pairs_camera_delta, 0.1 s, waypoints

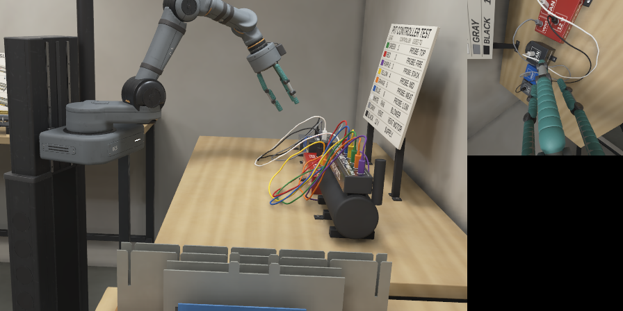R 184 -180 1953, 51 83 23, -38 45 -81, 60. Base. Camera 1347, 3 -97 -23

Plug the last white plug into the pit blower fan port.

position x=-29 y=-7 z=-1 rotation rx=-0.2 ry=+0.0 rz=+0.7 | base forward=+0 left=+0 turn_left=+0.0
